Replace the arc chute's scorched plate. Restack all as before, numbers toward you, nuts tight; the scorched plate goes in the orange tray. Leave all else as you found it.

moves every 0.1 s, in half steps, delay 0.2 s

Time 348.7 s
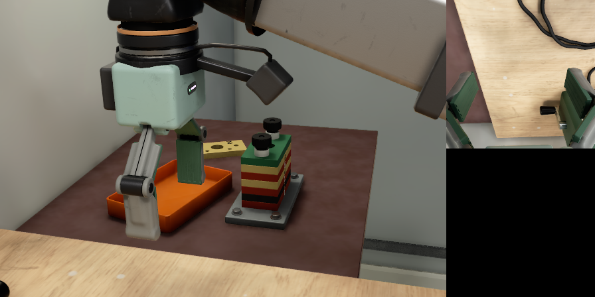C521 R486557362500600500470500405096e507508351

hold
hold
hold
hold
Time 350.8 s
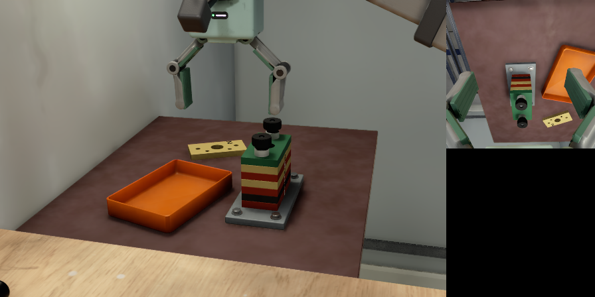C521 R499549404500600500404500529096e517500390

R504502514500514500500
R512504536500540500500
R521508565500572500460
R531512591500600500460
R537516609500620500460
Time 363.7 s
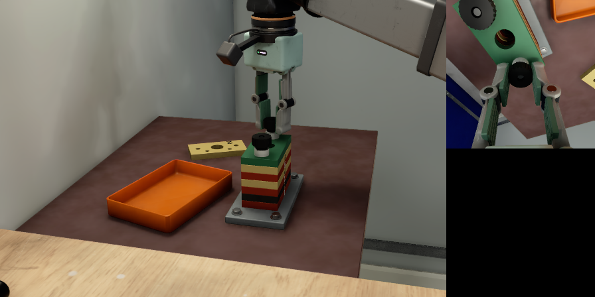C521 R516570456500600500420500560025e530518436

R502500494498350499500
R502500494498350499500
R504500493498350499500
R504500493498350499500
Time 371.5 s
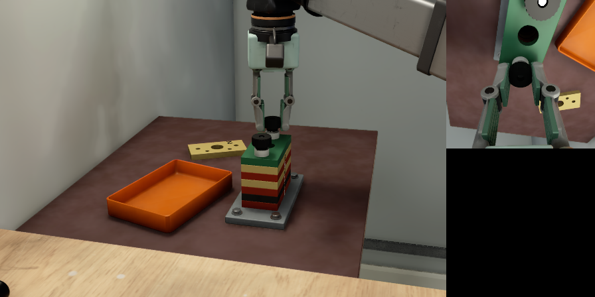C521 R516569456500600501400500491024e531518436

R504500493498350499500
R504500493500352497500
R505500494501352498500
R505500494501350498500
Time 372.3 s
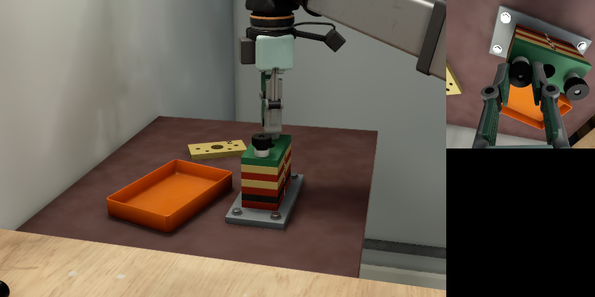C521 R515569455499600500519500402024e530518436

R507500498501352498500
R506500500501352498500
R506498500501350498500
R504498501501352498500
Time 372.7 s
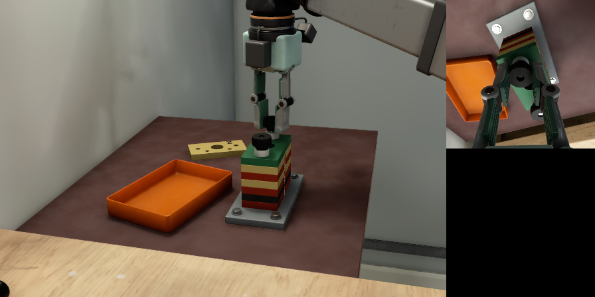C521 R515569455499600500579500439024e530518436

R504500501500366500500
R502500501500386500510
R502500501500424500500
hold
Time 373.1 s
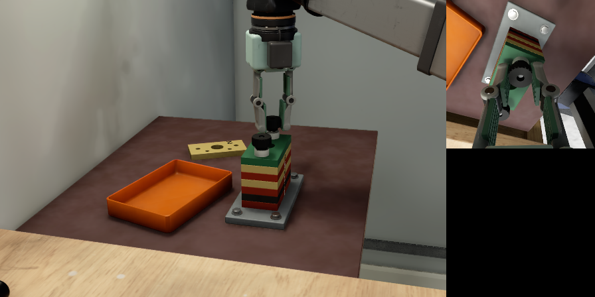C521 R516569455500600500599500516024e531518436

hold
R500500500502500501500
R500500500500530500500
R500500500500562500500
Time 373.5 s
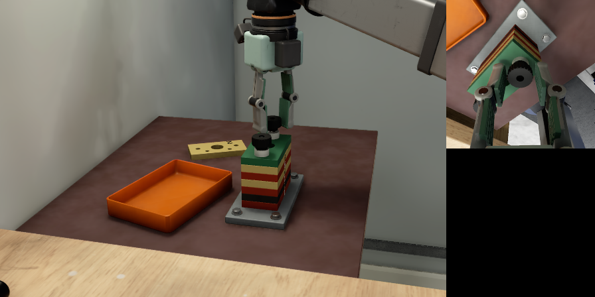C521 R516569455500600500588500548034e531518436

R500500500500600500500
R500500500500624500500
R500500500500640500500
R500500500500646500500
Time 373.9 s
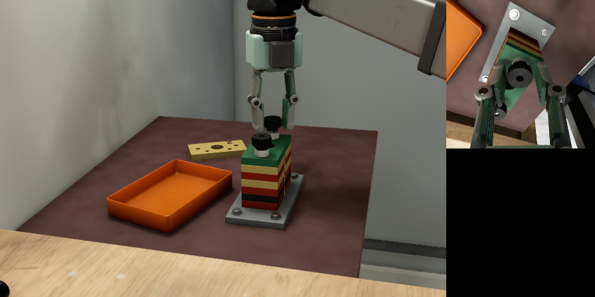C521 R516569455500600500599500513034e531518436

R500500500500648500500
R500500500500650500500
R500500500500650500500
R500500500500650500500
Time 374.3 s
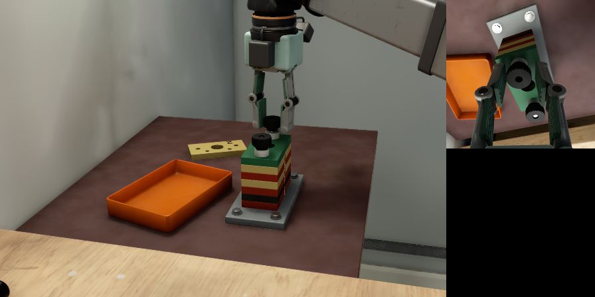C521 R516569455500600500578500437034e531518435

R500500500500648500500
R500500500500648500500
R500500500500650500500
R500500500499650502500
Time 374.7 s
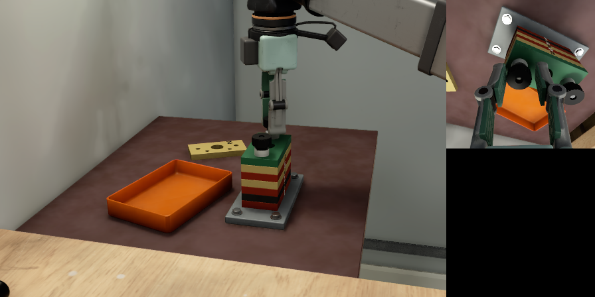C521 R516569455500600501506501400034e531518435

R500500500499650502500
R500500500499650502500
R500500500500650500500
R500500500498650499500
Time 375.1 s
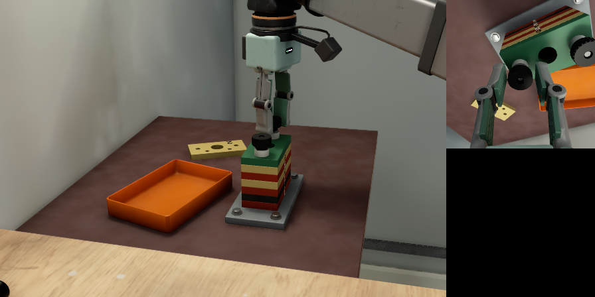C521 R516569455500600500430500429034e531518435

R500500500500648500500
R500500500500648500500
R500500500500648500500
R500500500500650500500
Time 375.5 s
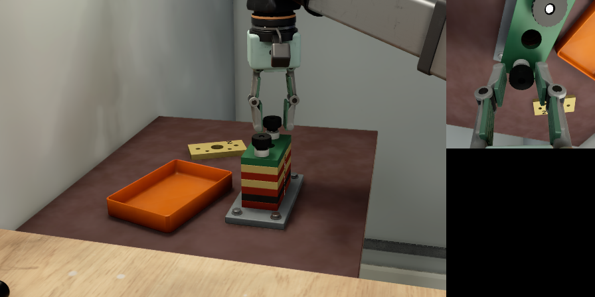C521 R516569455500600500400500505034e531518435

R500500500500650500500
R500500500500650500500
R500500500500650500500
R500500500500650500500
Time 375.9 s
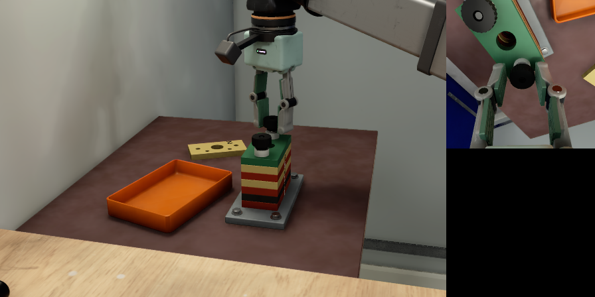C521 R516569455500600500436500577034e531518435

R500500500500650500500
R500500500500646500500
R500500500500634500500
R500500500502612501500
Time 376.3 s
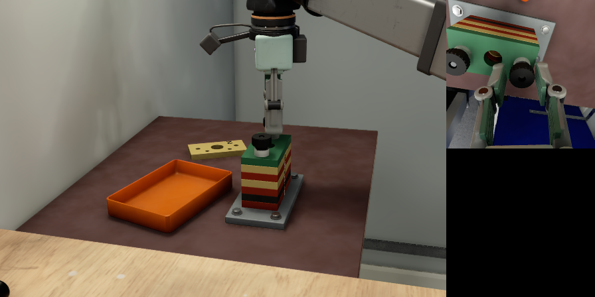C521 R516569455500600500515500599034e530518436

R500500500502576501500
hold
R500500500500516500500
R500500500500504500486
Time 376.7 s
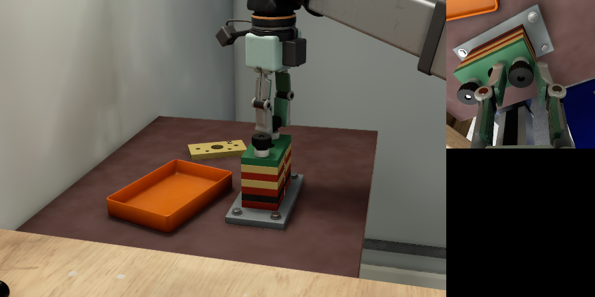C521 R516569455500600500567500574034e531518435

hold
hold
hold
hold
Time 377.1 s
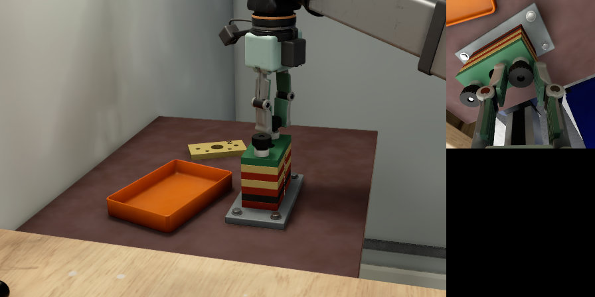C521 R516569455500600500570500571025e531518435

hold
R500500500500500500494
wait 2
R500500500500470500500
R500500500500436500500
R500500500500398500500
R500500500500374500500
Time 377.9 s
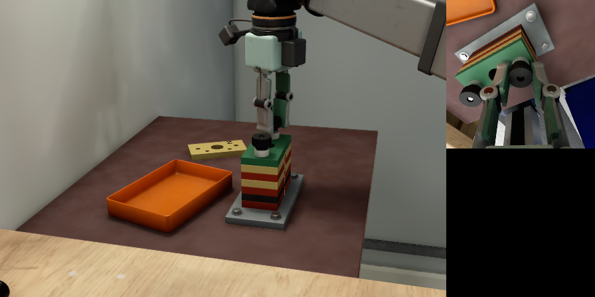C521 R516569455500600500568500574025e531518435

R498500499500360500500
R500500497500354500500
R500500497500352500500
R500500497500350500500
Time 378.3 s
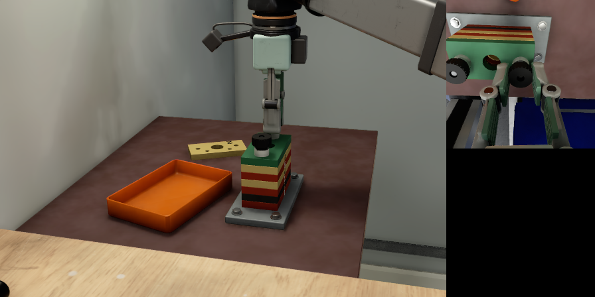C521 R516569455500600500511500599025e531518436

R500500497500350500500
R499500494500350500500
R500500494500350500500
R500500494500350500500
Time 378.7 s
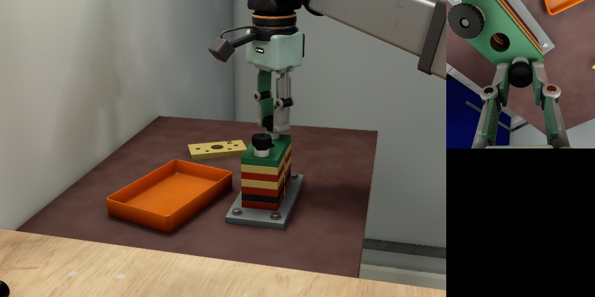C521 R516569456500600500434500575025e531518436

R501500493500350500500
R502500494500350500500
R502500494500350500500
R504500493500350500500
